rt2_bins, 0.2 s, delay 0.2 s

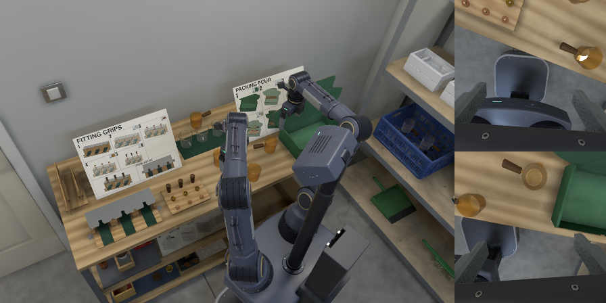R 362 -399 1145, 0 0 -100, 0 -100 0, 110. L 374 -51 1146, 0 0 -100, 0 -100 0, 110. Base. Camera -220 658 2323, 42 -48 -77, -71 -70 5

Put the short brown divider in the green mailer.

0 128 128 142 128 128 128 0 128 128 142 128 128 128 0 128 128 128
